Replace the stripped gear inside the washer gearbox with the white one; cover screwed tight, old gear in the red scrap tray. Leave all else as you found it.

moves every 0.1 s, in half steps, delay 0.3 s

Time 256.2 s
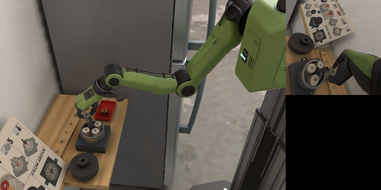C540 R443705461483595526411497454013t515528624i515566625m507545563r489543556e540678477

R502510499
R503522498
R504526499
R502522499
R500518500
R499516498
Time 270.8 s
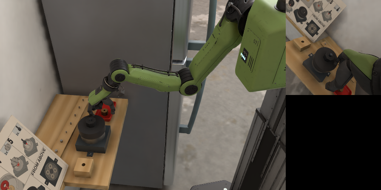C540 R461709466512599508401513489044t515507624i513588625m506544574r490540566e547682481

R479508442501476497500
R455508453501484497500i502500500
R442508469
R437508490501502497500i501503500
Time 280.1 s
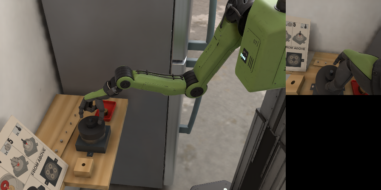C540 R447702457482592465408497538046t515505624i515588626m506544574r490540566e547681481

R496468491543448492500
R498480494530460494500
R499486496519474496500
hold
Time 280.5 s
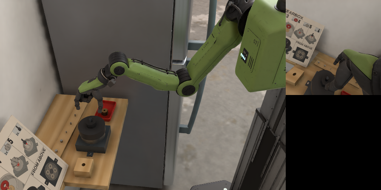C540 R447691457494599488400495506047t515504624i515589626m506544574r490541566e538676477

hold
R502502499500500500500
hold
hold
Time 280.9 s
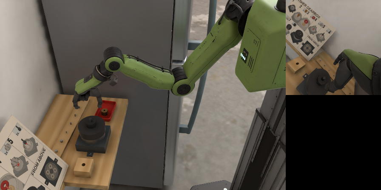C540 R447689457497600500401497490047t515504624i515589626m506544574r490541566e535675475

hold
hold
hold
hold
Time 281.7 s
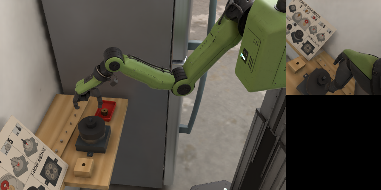C540 R447689456497600500401497489047t515504624i515589626m506544574r490541566e536675475

hold
hold
hold
hold
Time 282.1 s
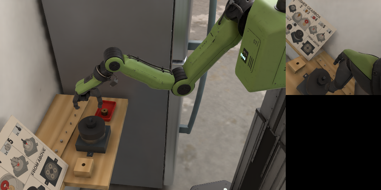C540 R447689456497600500401497489047t515504624i515589626m506544574r490541566e536675475

done
